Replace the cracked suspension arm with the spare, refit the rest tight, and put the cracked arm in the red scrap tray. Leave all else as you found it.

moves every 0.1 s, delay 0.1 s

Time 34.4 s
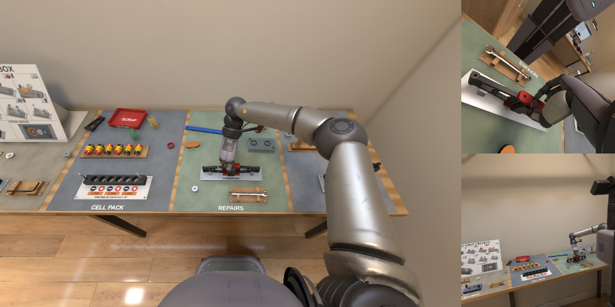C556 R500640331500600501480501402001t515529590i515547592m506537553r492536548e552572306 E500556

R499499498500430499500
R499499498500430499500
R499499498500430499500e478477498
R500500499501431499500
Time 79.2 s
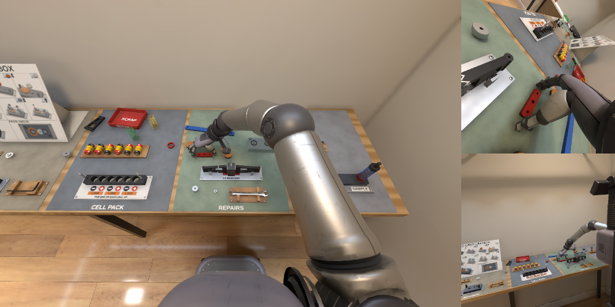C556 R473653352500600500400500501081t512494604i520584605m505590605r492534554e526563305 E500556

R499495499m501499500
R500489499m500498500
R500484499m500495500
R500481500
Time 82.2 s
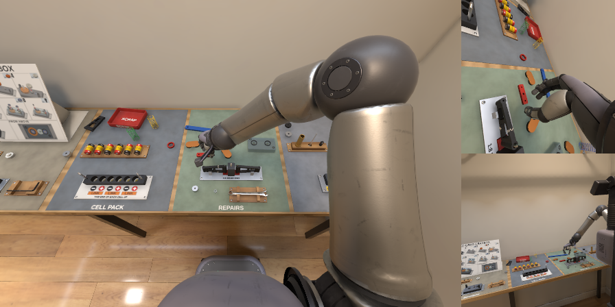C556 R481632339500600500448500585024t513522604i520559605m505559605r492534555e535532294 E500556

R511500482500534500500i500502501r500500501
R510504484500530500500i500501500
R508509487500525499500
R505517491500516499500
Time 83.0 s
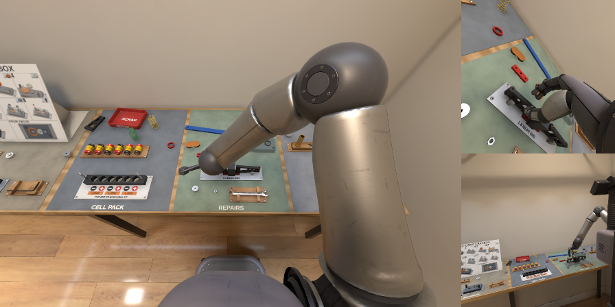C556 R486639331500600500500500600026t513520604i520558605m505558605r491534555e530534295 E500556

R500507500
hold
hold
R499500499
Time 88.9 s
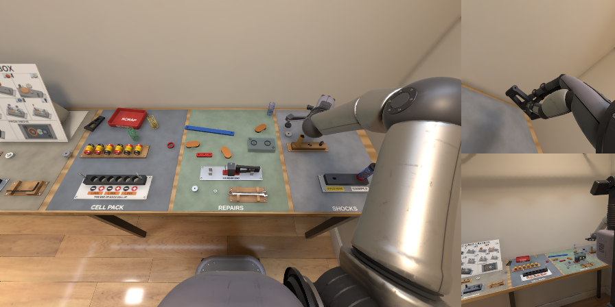C556 R585620383534578552543438565003t514530604i521545606m506546605r491536547e566544296 E500556

hold
B501504502
B502511505
B504519509
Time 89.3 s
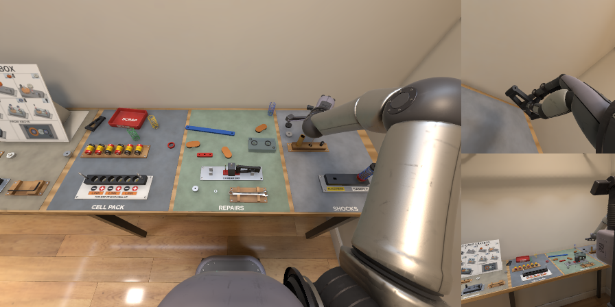C556 R584621383534578552543438565003t514530604i521545606m506546605r491536547e565544296 E500556

R496498500 B506527513
B508535517
B509542520
B511547523
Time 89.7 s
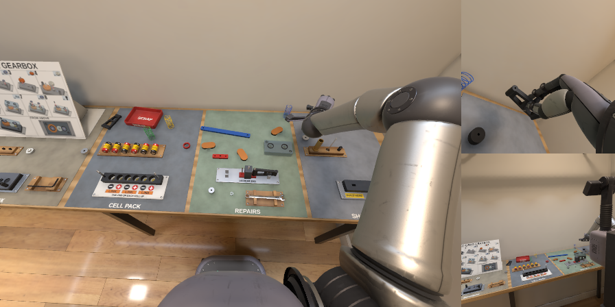C556 R584620383534578552543438565003t514530604i521545606m506546605r491536547e568544295 E500556

B512552525
B512557527
B512562530
B513565532
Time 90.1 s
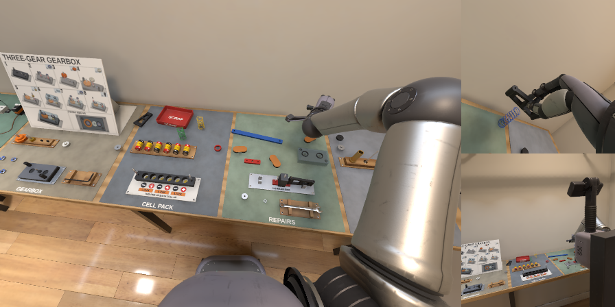C556 R584621383534578552543438566003t514530604i521545606m506546605r491536547e569544294 E500556

B514567532
B515569533
B514569533
B514569533
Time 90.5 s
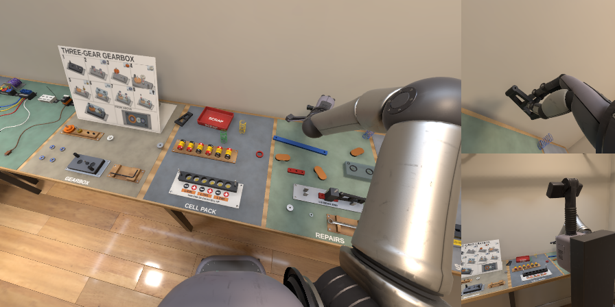C556 R585620383534578552543438565003t514530604i521545606m506546605r491536547e570544294 E500556

B514567532
B514565531
B513561530
B512557528
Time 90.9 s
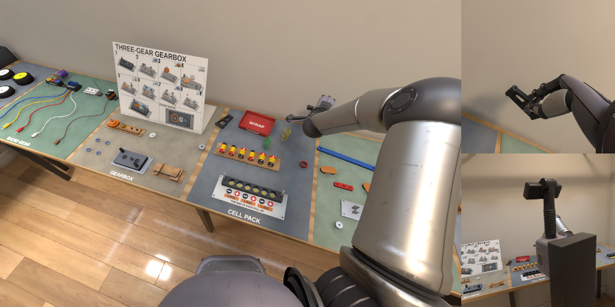C556 R585620383534578552543438565003t514530604i521545606m506546605r491536547e570544294 E500556

B511552525
B510547522
B509541520
B507534517
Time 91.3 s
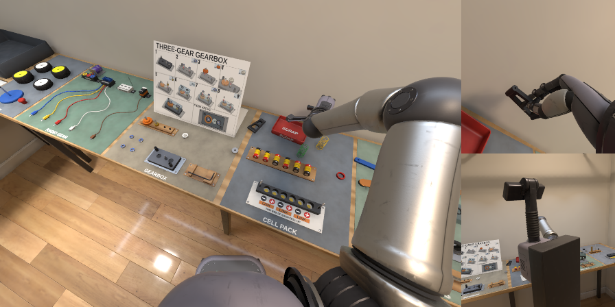C556 R585620382535578552543438565003t514530604i521545606m506546605r491536547e569544294 E500556

B506526513
B504519509
B503511505
hold
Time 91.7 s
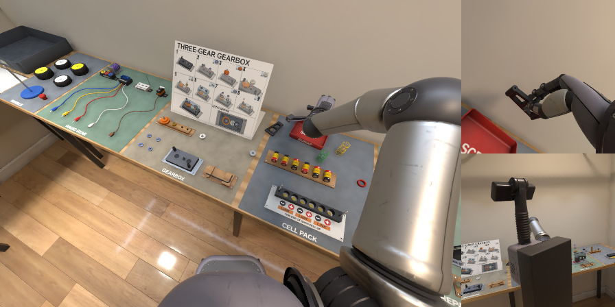C556 R585620382535578552543438565003t514530604i521545606m506546605r491536547e567544295 E500556

hold
hold
hold
hold
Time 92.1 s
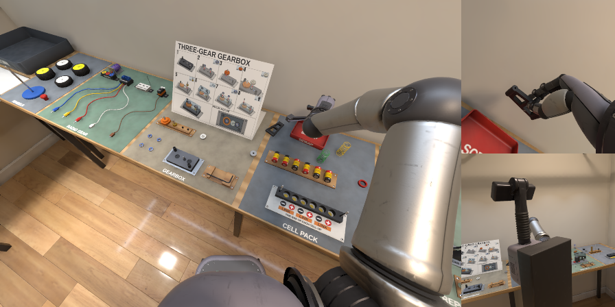C556 R585620383534578552543438565003t514530604i521545606m506546605r491536547e565544296 E500556

hold
hold
hold
R499501499
R499505498
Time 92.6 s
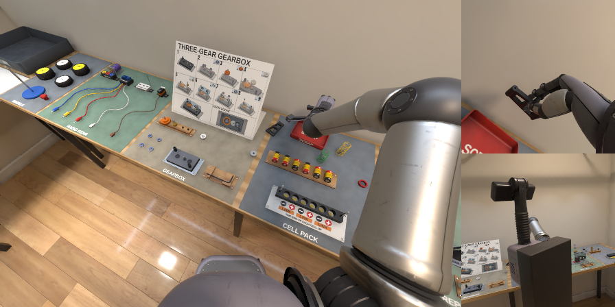C556 R585620383534578552543438565003t514530604i521545606m506546605r491536547e566544296 E500556

R500516496
R501528494500499500500
R502538492
R502544491500498500500t502519493
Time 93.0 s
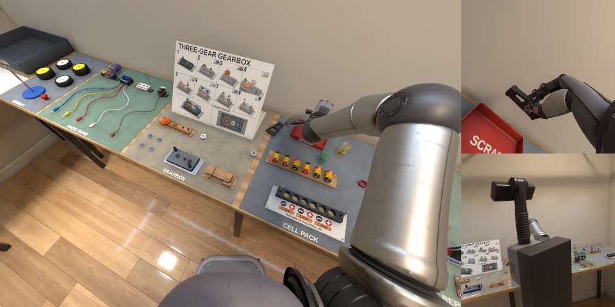C556 R585627382534578552542438566003t514530604i521545606m506546605r491536547e566547297 E500556

R501544493
R500540495
R499531497
R499523498
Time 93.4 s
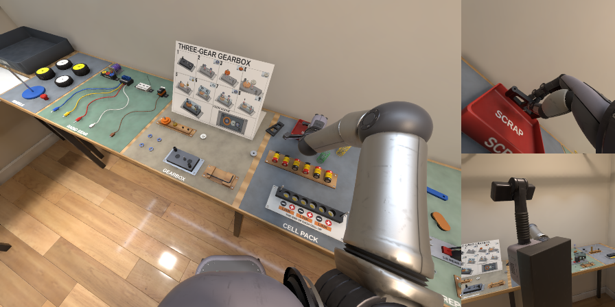C556 R586641380533578553541438566003t513530604i521544606m506546605r491536547e566558300 E500556

R499513499
R499507499
hold
hold
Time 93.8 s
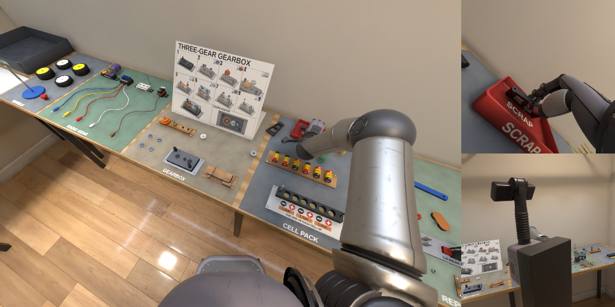C556 R586646380533578553541438566003t513530604i521544606m506546605r491536547e566563302 E500556

hold
Rt504520491i497489495
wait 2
Rt501511497i497494498m499496498
R499500498t499500500i499500500m500499500
R497500496t500498500i500501500m500501500
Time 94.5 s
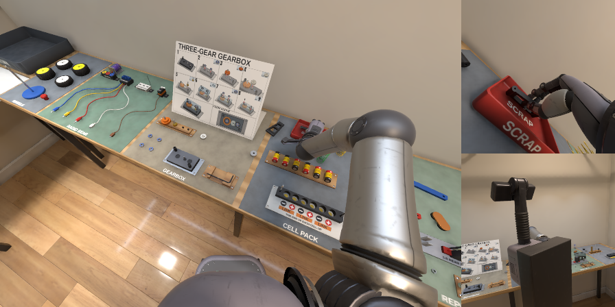C556 R586646380533578553541438566003t513530604i521544606m506546605r491536547e566563302 E500556

R496499494t500498500i500503500m500503500
R495498492t500497500i500504500m500504500
R494497491t500493500i501511500m500509500r500499502
R494493491t500491500i500513499m500510500r500498505
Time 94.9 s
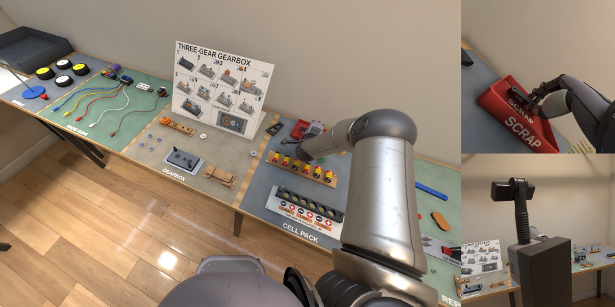C556 R585646378533578553541438566009t513526604i521547606m506548605r491536547e565562302 E500556

R494489492t500494500i499510499r500498506
R496480494t500498500r500499505
R497472496m499502500r500499504
R498467498t500501500
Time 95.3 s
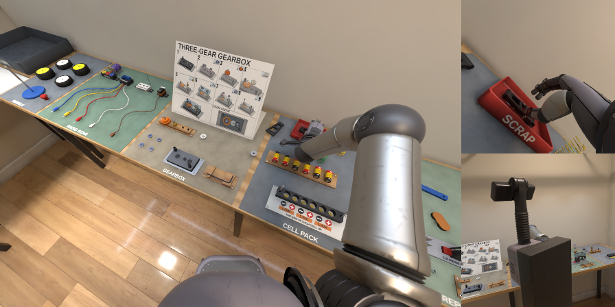C556 R583643375533578553541438566027t513519604i520559605m506558605r491534553e566559301 E500556

R499467499r500500502
R499474500
R500483500
hold
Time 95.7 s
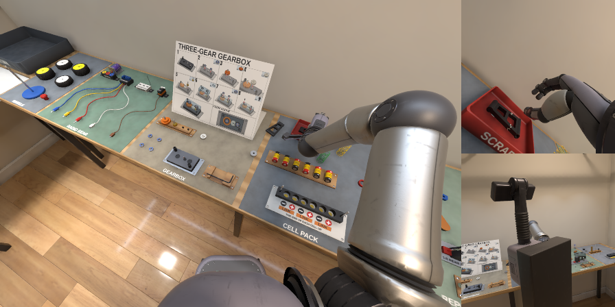C556 R583633375533578553541438566027t513520604i520559605m505559605r491534555e567550298 E500556

hold
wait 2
Rt500499500i500501501
Rt500493501i499509502m500493497
Rt500482501i497519501m499481481
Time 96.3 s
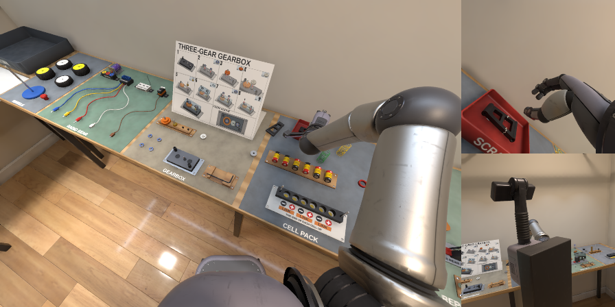C556 R583631375533578553541438566028t513519604i520560606m505559605r491534556e567549297 E500556

Rt500474500i495524499m500480468
Rt500476498i495521497m499487466
Rm501495476
Ri497506498m501499488
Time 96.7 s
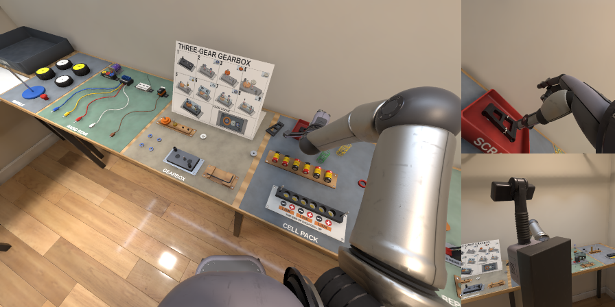C556 R583632375533578553541438566055t513494604i515586605m504538571r491534556e567549297 E500556

Rm501499495
Rm500500498
Rm500500499
R499497499t500508501i499486502
R499495499t500511501i500483502
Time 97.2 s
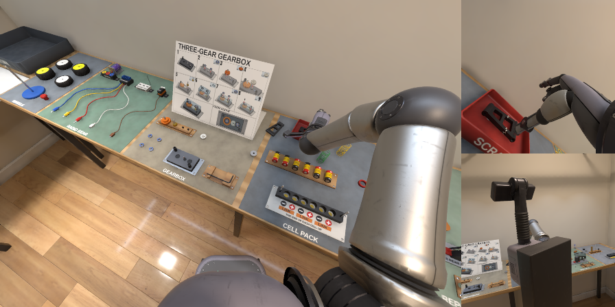C556 R583632375533578553541438566061t512490603i513589604m505537563r491534556e567549297 E500556

R497488500499499500500t500514501i500484501
R494479501498497500500t500512500i500489500
R488473503495491500500t500512500i500489500e503477487
R479472505491484499500t500512500i500488500e503474484
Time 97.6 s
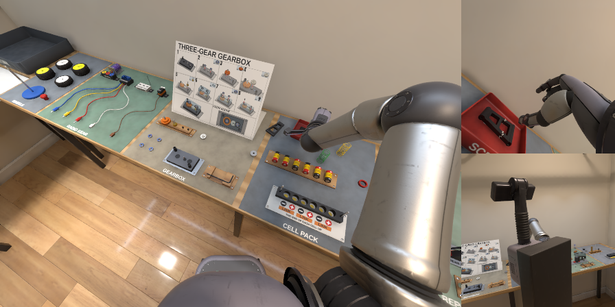C556 R582627376532579552540439568036t513505605i513570605m505537563r491534556e567546296 E500556

R473477507487477497500t500511500i500488500
R470484508485473496500t500510500i500494500
R469490508483471494500t500509500i500494500
R470493509483470492500t500499499i500496499
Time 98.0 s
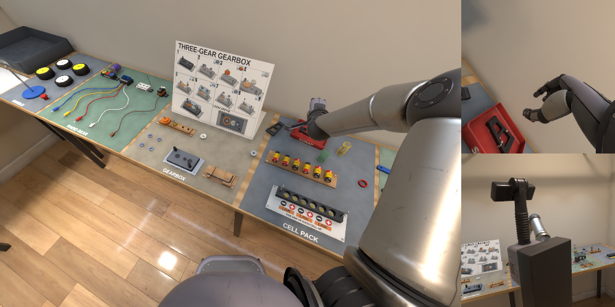C556 R574620378522585547519449584017t513518605i513558606m505537563r491534556e567538291 E500556

R471495508483469490500t500506498i501488497m500500498r500500499
R472496508484469489500t500504500i500498500m500500499r501500500
R473496507485469488500t501508499i501494499r500500499
R473496507487469486500t500500501i499504501m500500501r500500501
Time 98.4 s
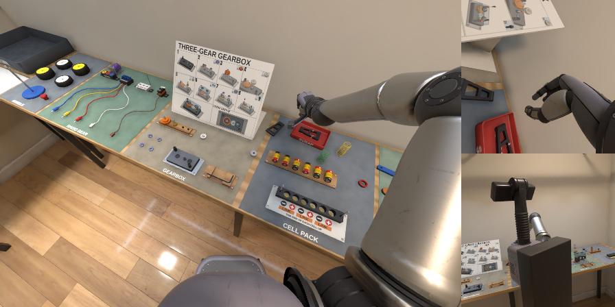C556 R564619381517591537482466592009t513523604i513551605m505537561r492534555e567535290 E500556

R473496507488470484500t500501500i500499500r499500500
R473496506490470483500t500507498i501493498m500500499r500500499
R474497506492471483500t500501500i500502500m500500501r500499500
R476497505494473484500i499504501r500500501
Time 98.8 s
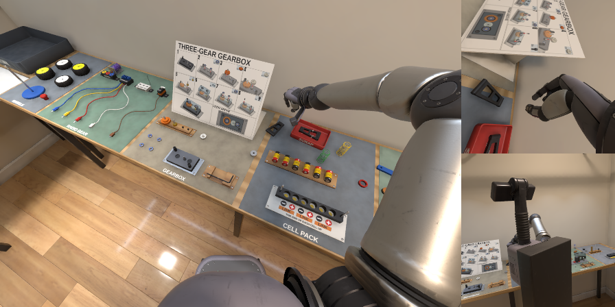C556 R555618383522592531446485583003t513527603i514548604m505537562r491534555e568538291 E500556

R482498504496479487500m500500501r500500501
R487498502497486491500
R492498501499492495500
hold
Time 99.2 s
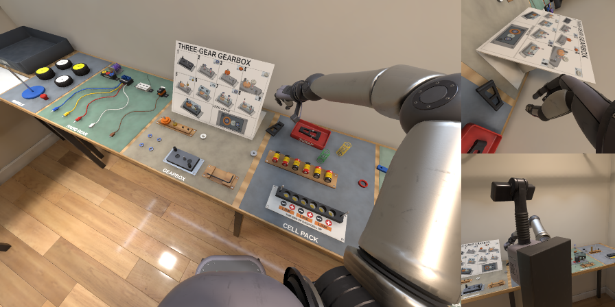C556 R550618385528590532427499568007t513525604i513553605m505537563r491534556e568541293 E500556

hold
hold
R499501499499500500500
R499505499498500501500
R501515499494499505500
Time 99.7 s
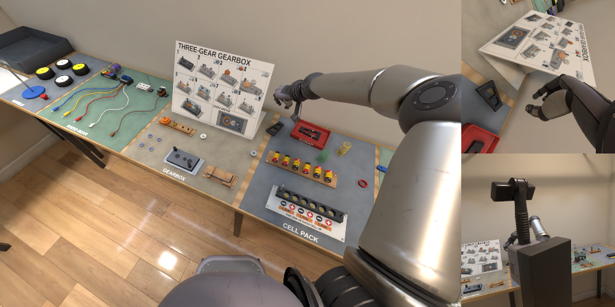C556 R549618385528590532425500567008t513525604i513553605m505537563r492534556e568541293 E500556

R502526499491498508500
R504537498487497511500
R505544498485496513500
R506546498485497513500
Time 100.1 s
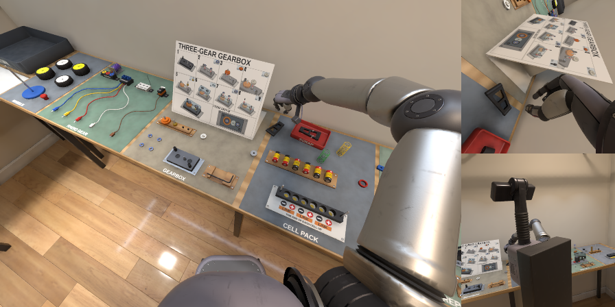C556 R550626384521595524424500565008t513525604i513553605m505537563r492534556e572550295 E500556

R505545498488497511500
R503538498492498508500
R501531498
R500520498498500502500
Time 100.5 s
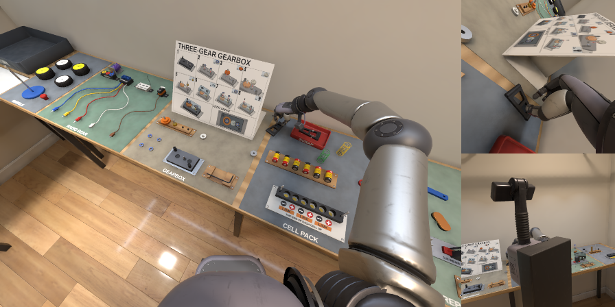C556 R551641384508599510422500562008t513525604i513553605m505537563r492534556e572567299 E500556

R499512499
R499505499
hold
hold
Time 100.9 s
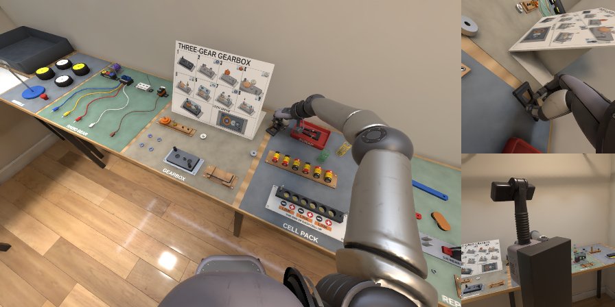C556 R551647383506600508422500562008t513525604i513553605m505537563r492534556e571572300 E500556

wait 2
R499500499
R499501499
R499504499500501500500
R499507499
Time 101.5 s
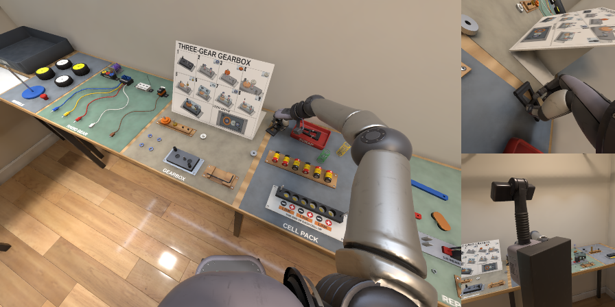C556 R551647383506600508422500562008t513525604i513553605m505537563r492534556e571573300 E500556

R499509499500502500500
R499510499
R499509499
R499508499
